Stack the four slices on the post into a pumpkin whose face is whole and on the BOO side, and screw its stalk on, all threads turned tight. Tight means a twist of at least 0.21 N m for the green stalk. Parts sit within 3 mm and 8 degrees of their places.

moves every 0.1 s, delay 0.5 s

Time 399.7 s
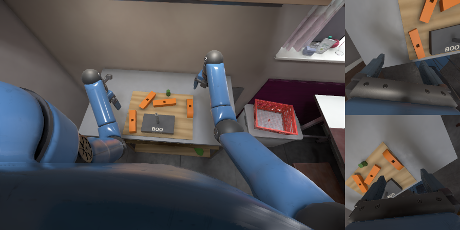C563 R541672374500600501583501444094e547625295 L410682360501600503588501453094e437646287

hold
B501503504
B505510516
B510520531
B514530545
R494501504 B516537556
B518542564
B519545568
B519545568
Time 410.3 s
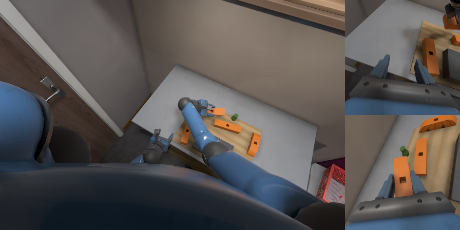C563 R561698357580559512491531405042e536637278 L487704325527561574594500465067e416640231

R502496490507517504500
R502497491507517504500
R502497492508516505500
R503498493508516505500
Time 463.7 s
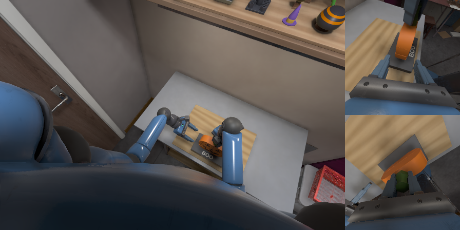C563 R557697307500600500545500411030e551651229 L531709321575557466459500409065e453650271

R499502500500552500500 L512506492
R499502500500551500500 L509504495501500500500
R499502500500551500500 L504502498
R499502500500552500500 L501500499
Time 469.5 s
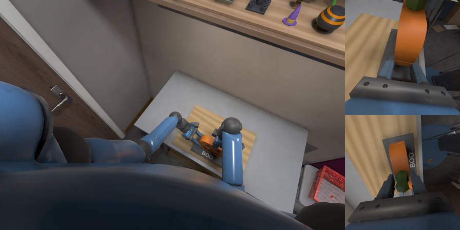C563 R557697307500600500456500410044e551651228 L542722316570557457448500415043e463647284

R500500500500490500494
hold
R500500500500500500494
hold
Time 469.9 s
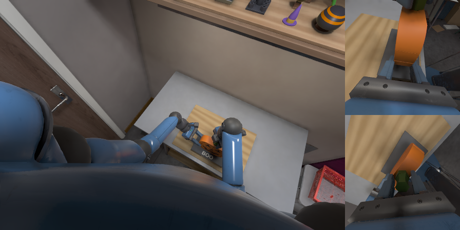C563 R557697307499600500535501406044e551651228 L542722316570557457448500415043e463647284

hold
R500500500500523500500
R500500500500545500494
R500500500500552500500
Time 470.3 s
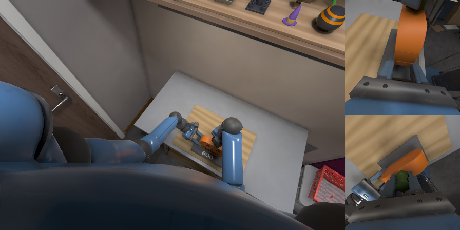C563 R557697307500600500559500419032e551651228 L542722316570557457448500415043e463647284

R500500500500552500500
R500500500500552500500
R500500500500552500500
R500500500500552500500
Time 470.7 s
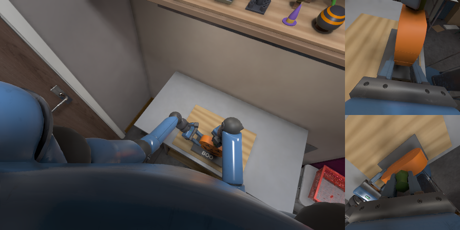C563 R557697307500600500546500411031e551651228 L542722316570557457448500415043e463647284

R500500500500552500500
R500500500500552500500
R500500500500553500500
R500500500500553500500
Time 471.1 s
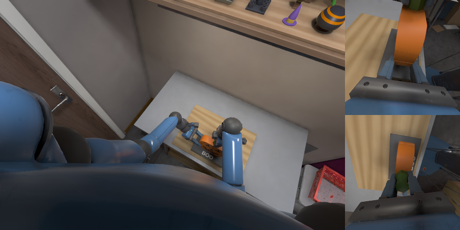C563 R557697307500600500469500405031e551651228 L542722316570557457448500415043e463647284

R500500499500552500500
R500500499500552500500
R500500499500552500500
R500500499500552500500
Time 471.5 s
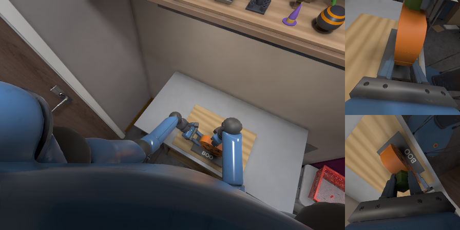C563 R557697307500600500410500457031e551651228 L542722316570558457448500415043e463647284

R500500500500553500500
R499500500500552500500
R499500500500552500500
R499500500500552500500
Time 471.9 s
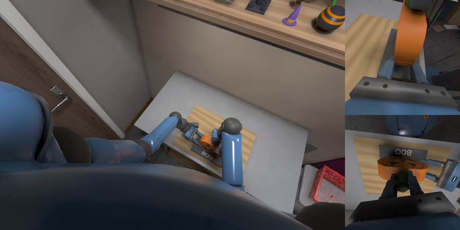C563 R557697307500600501407500535031e551651228 L542722316570558457448500415043e463647284

R499500500500552500500
R499500500500553500500
R499500500500553500500
R499500500500552500500
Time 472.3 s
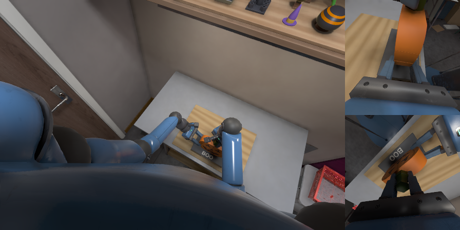C563 R557697307500600500461500592031e551651228 L542722316570558457448500415043e463647284

R499500500500552500500
R499500500500552500500
R499500500500548500500
R500500500500530500500
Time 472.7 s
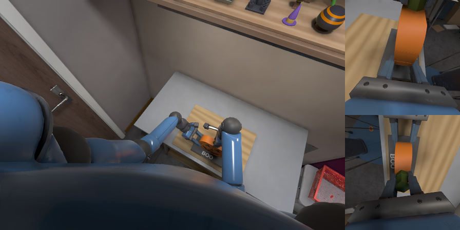C563 R557697307500600500540500592031e551651228 L542722316570558457448500415043e463647284

hold
hold
R499500500500500500500
hold
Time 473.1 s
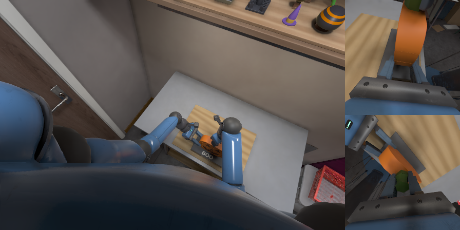C563 R557697307500600500594500535031e551651228 L542722316570558457448500415043e463647284

hold
R500500500500500500514
hold
hold
hold
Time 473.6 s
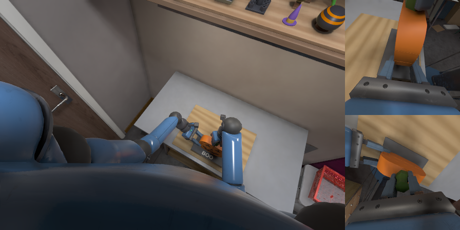C563 R557697307500600500600500509031e551651228 L542722316570558457448500415043e463647284

R500500500500496500500
R500499500500478500500
R499499500500458500500
R499500500500449500500
R500500500500448500500
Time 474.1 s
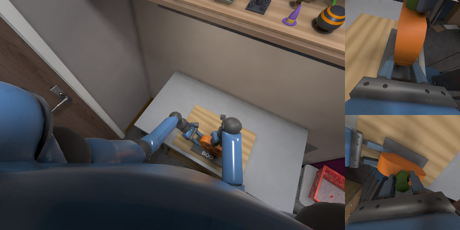C563 R557697307500600500600500509045e551651228 L542722316570558457448500415043e463647284

R500500499500448500500
R500500499500448500500
R500499500500448500500
R500499500500448500500
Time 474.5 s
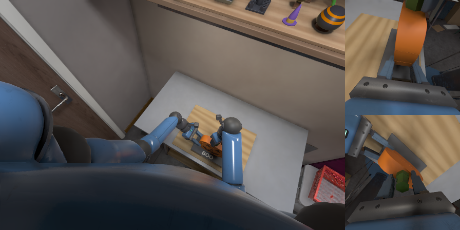C563 R557697307500600500591500542045e551651228 L542722316570558457448500415043e463647284

R500500500500448500500
R500500500500448500500
R500500500500448500500
R500500500500447500500
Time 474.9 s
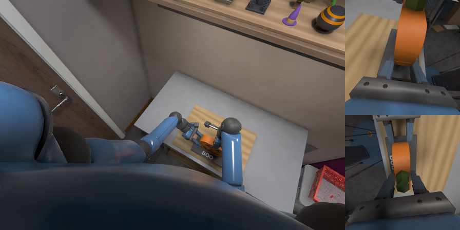C563 R557697307500600500533500594045e551651228 L542722316570558457448500415043e463647284

R500499500499447500500
R500499500499448500500
R500500500500448500500
R500500500500448500500
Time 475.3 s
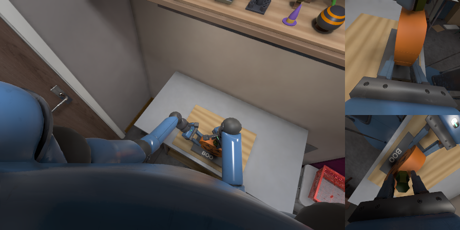C563 R557697307500600500455500589045e551651228 L542722316570558457448500415043e463647284

R500500500500448500500
R500500500500448500500
R500500499500448500500
R500499500500448500500
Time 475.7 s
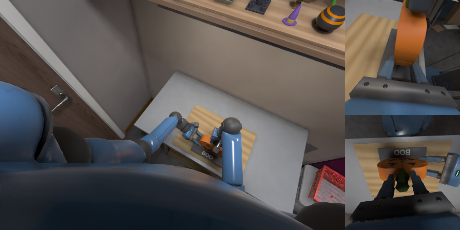C563 R557697307500600500404500529045e551651228 L542722316570558457448500415043e463647284

R500499500500448500500
R500500500500448500500
R500500500500448500500
R500500500500448500497
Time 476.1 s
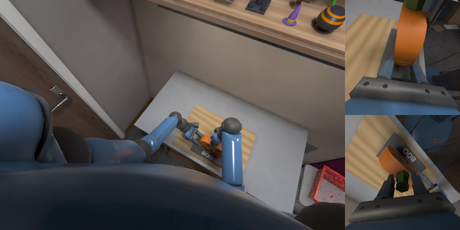C563 R557697307500600500413500451045e551651228 L542722316570558457448500415043e463647284

R499500499500448500500
R499500499500451500500
R500499500500470500500
R500499500500490500500
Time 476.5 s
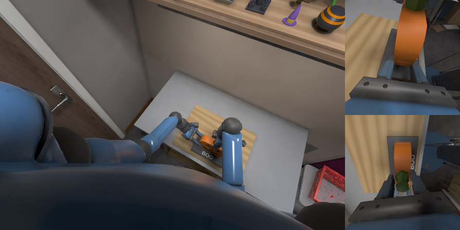C563 R557697307500600500475500403045e551651228 L542722316570558457448500415043e463647284

R500500500500499500497
hold
R500500500500500500497
hold
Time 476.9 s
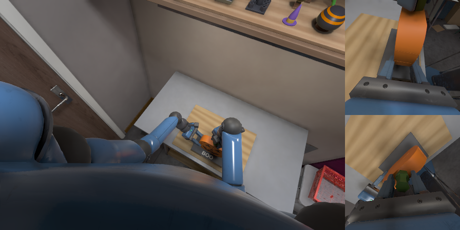C563 R557697307500600500550500414045e551651228 L542722316570558457448500415043e463647284

R500499500500500500497
hold
R500500500500500500497
hold
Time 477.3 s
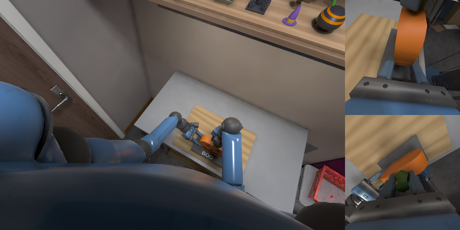C563 R557697307500600500558500418039e551651228 L542722316570558457448500415043e463647284

R500500500500507500497
R500500500500527500500
R500500500500545500500
R500500500500551500500
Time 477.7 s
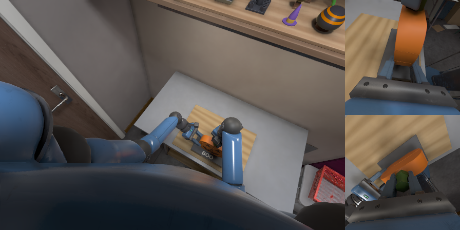C563 R557697307500600500558500418033e551651228 L542722316570558457448500415043e463647284

R500500500500552500500
R500500500500552500500
R500500500500552500500
R500500500500552500500
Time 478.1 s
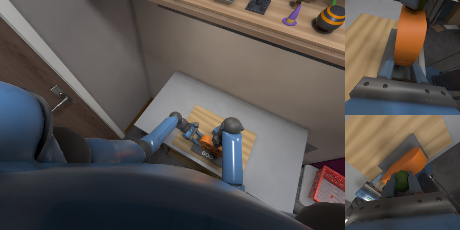C563 R557697307500600500542500409031e551651228 L542722316570558457448500415043e463647284

R500500500500552499500
R500500500500552499500
R500500500500552500500
R500500500500552500500
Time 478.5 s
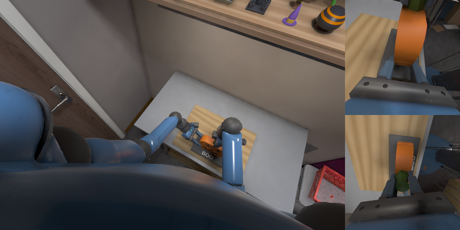C563 R557697307499600500464500407031e551651228 L542722316570558457448500415043e463647284

R500500499500553500500
R500500499500553500500
R500500499500552500500
R500500500500552500500
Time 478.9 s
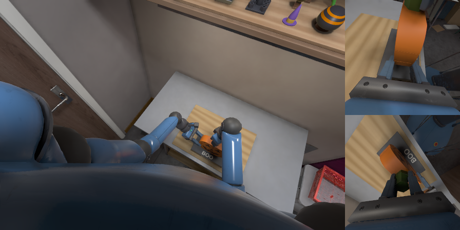C563 R557697307500600500408500461031e551651228 L542722316570558457448500415043e463647284

R500500500500552500500
R499500500500552500500
R499500500500552500500
R499500500500552500500
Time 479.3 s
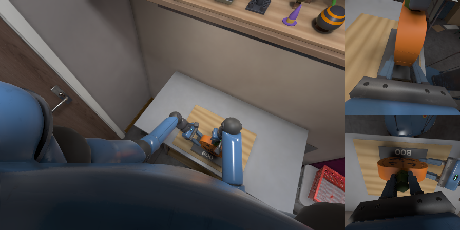C563 R557697307500600500408500540031e551651228 L542722316570558457448500415043e463647284

R499500500500552500500
R499500500500552500500
R499500500500552500500
R499500500500552500500
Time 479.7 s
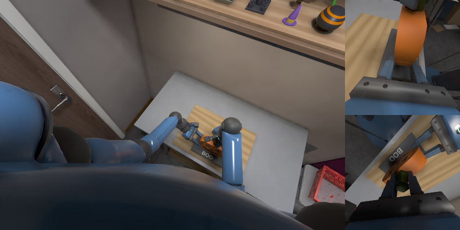C563 R557697307500600500465500594031e551651228 L542722316570558457448500415043e463647284

R499500500500552500500
R500500500500553500500
R500500500500546500500
R500500500500526500500
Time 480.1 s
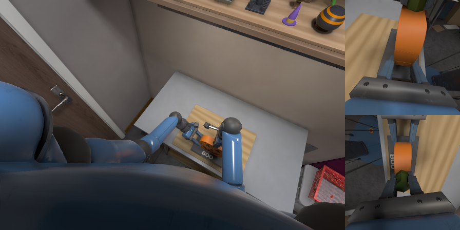C563 R557697307500600500543500590031e551651228 L542722316570558457448500415043e463647284

hold
hold
R500500500500500500513
hold
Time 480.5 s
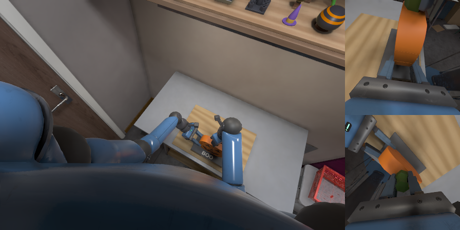C563 R557697307500600500595500532031e551651228 L542722316570558457448500415043e463647284

hold
hold
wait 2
R499500500500499500500
R499500500500484500500
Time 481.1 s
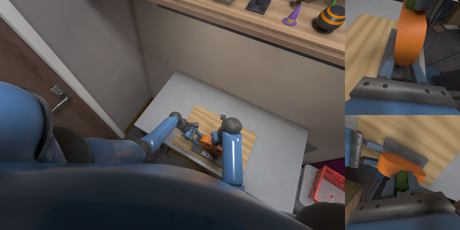C563 R557697307500600500600500509031e551651228 L542722316570558458448500415043e463647284

R500500500500462500500
R500500500500450500500
R500500500500448500500
R500499500500448500500
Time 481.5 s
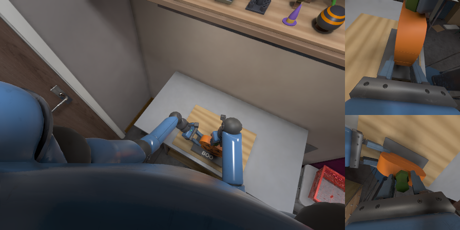C563 R557697307500600500600500509044e551651228 L542722316570558457448500415043e463647284

R500499499500448500500
R500500499500448500500
R500500500500448500500
R500500500500448500500
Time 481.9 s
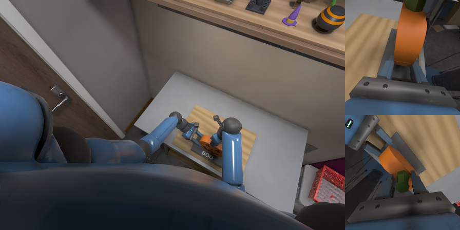C563 R557698307500600500584500554044e551651228 L542722316570558457448500415043e463647284

R500500500500448500500
R500500500500448500500
R500499500500448500500
R500499500500448500500
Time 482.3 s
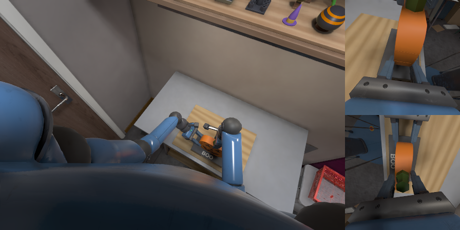C563 R557697307500600500519500598044e551651228 L542722316570558457448500415043e463647284

R500500500500448500500
R500500500500448500500
R500500500500448500500
R500500500500447500500
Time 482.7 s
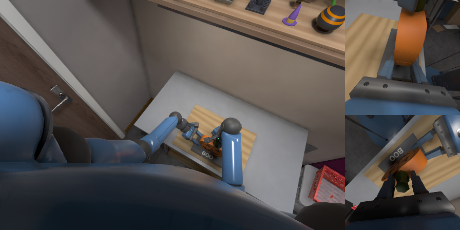C563 R557698307500600500442500582044e551651228 L542722316570558457448500415043e463647284

R500500500500447500500
R500499500500448500500
R499499500500448500500
R499500500500448500500
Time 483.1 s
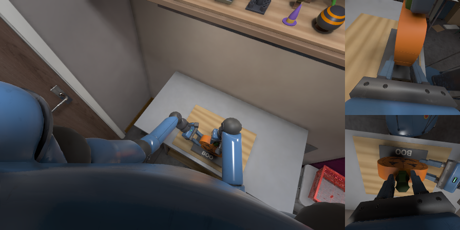C563 R557698307500600500401500515044e551651228 L542722316570558457448500415043e463647284

R500500499500448500500
R500500499500448500500
R500500500500448500497
R500500500500448500500
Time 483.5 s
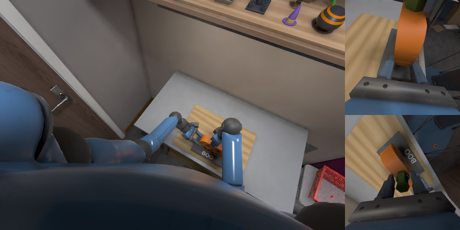C563 R557697307500600500421500439044e551651228 L542722316570558457448500415043e463647284

R500499500500448500500
R500499500500463500497
R500500500
R500500499500497500497
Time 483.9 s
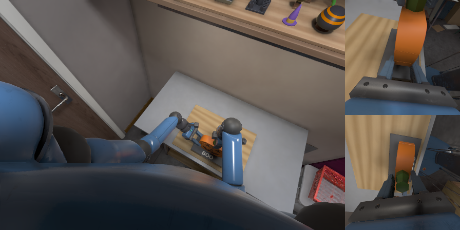C563 R557698307499600500489500401044e551651228 L542722316570558457448500415043e463647284

hold
R500500500501501500497
hold
R500500500500500500497
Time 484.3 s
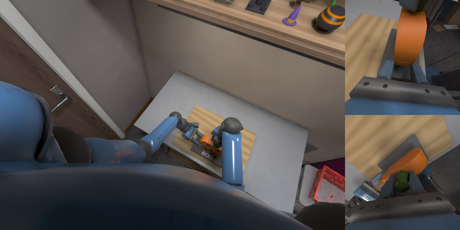C563 R557697307500600500556500417038e551651228 L542722316570558457448500415043e463647284

hold
R500499500500500500497
R500499500500501500500
R500499500500517500500
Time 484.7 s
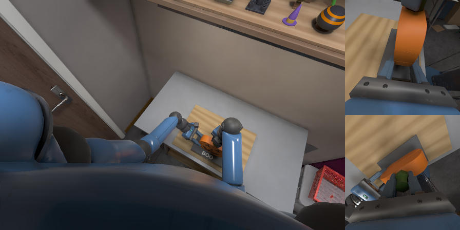C563 R557698307500600500558500419032e551651228 L542722316570558457448500415043e463647284

R500499500500539500500
R500499500500551500500
R500499500500553500500
R500499500500554500500
R500499500500554500500
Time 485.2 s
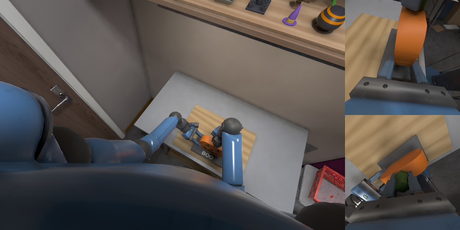C563 R557698307500600500558500418031e551651228 L542722316570558457448500415043e463647284

R500499500500554500500
R500499500500553500500
R500499500500538500500
R500499500500515500500
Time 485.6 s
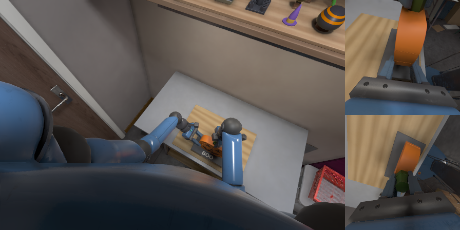C563 R557698307500600500492500400031e551651228 L542722316570558457448500415043e463647284

R500499500500503500500
hold
R500499499500500500500
R500499499500516500500
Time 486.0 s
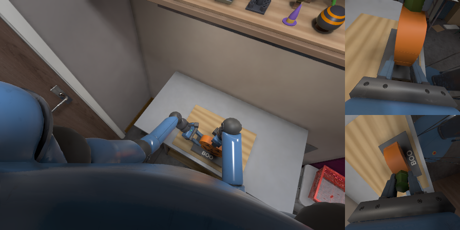C563 R557698307500600500421500439031e551651228 L542722316570558457448500415043e463647284

R500499499500539500500
R500499499500551500500
R500500499500554500500
R500500499500554500500
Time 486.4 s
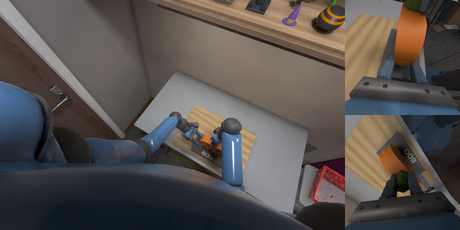C563 R557698307500600500413500450031e551651228 L542722316570558457448500415043e463647284

R500500499500554500500
R500500499500554500500
R500500500500553500500
R499499500500537500500
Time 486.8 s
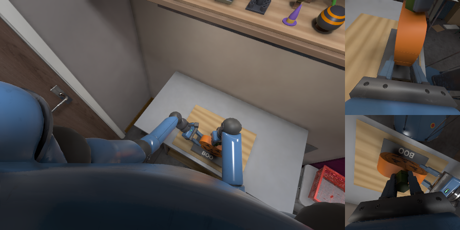C563 R557698307500600500400500508031e551651228 L542722316570558457448500415043e463647284

R499499500500516500500
hold
hold
R499499500500520500500
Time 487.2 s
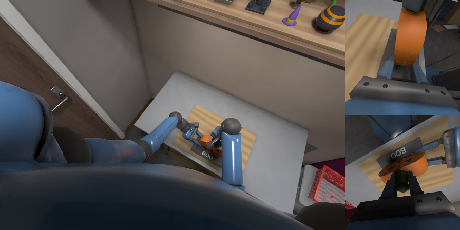C563 R557698307501600500439500579031e551651228 L542722316570558457448500415043e463647284

R499500499500541500500
R499500500500548500500
R499500500500549500500
R499500500500549500500
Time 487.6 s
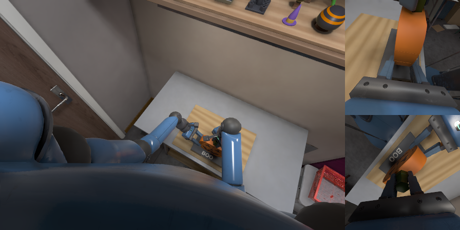C563 R557698307501600500459500591031e551651228 L542722316570558457448500415043e463647284

R499500500500549500500
R500500500500550500500
R500500499500551500497
R500500499500550500500
